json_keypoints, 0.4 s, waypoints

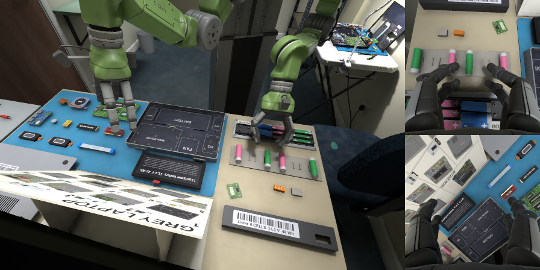R 333 -518 1028, 17 -21 -96, -94 -34 -9, 126, tips 18 -74 147, 18 74 147, -18 74 147, -18 -74 147. L 403 -103 879, 50 -24 -83, -42 -91 0, 50, tips 18 34 147, 18 -32 147, -18 -33 147, -18 34 147. Base. Camera 709 -392 1337, -63 15 -76, 23 97 1
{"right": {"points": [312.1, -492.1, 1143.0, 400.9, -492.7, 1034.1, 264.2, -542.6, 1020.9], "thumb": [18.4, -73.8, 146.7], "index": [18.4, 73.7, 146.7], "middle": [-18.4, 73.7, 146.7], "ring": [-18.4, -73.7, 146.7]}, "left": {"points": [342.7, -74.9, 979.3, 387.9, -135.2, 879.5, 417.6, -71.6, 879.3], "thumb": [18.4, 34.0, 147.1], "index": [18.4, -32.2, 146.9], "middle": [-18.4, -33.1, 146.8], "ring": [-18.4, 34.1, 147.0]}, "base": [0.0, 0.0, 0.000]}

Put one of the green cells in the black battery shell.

{"right": {"points": [312.7, -492.6, 1142.3, 401.5, -492.5, 1033.5, 265.3, -543.7, 1020.3], "index": [18.4, 73.6, 146.7]}, "left": {"points": [391.4, -88.2, 978.8, 443.8, -138.1, 880.4, 463.5, -96.5, 880.5], "thumb": [18.4, 19.5, 147.1], "index": [18.4, -20.0, 146.9], "middle": [-18.4, -19.8, 146.9], "ring": [-18.4, 20.9, 147.0]}, "base": [0.2, 0.0, 0.000]}
